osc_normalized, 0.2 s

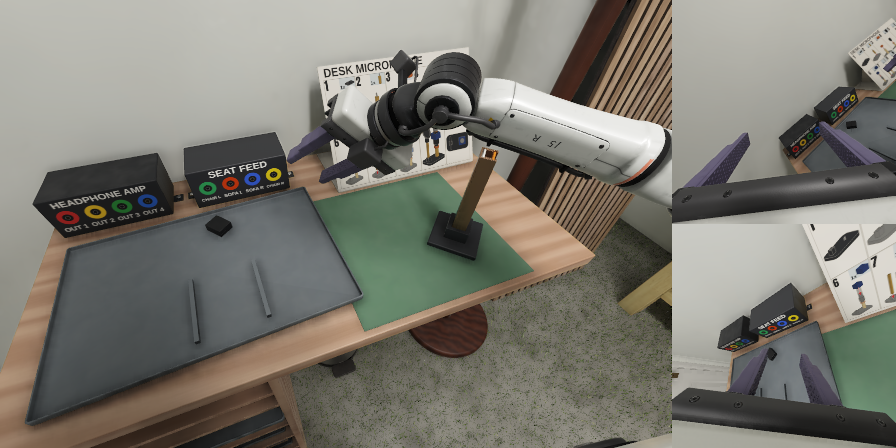R 586 -74 182, 54 53 -66, -9 -74 -67, 59. L 430 389 350, 95 -14 -28, -25 -88 -40, 128. Base. Head -13 46. Camera 148 -18 493, 68 -16 -72, -22 -97 0

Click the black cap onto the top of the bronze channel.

[0.041, 0.143, -0.074, -0.110, -0.132, 0.152, 0.09, 0.000, 0.000, 0.000, 0.000, 0.000, 0.000, -1.00, 0.000, 0.000, 0.000, 0.000, 0.000]
